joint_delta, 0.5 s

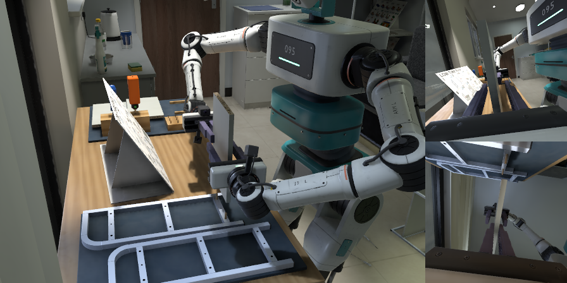R joints 75 54 -118 116 48 34 11, 377 9 213, 18 98 6, -98 18 0, 12. L joints 66 57 -96 95 -2 61 61, 387 64 210, -18 -98 0, -98 18 -1, 50. Torso joints 352. Base. Camera 797 914 675, -37 -82 -43, -91 41 0

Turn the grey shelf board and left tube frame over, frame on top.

R497499501498500505498488 L499499500501500497499460 B500500500
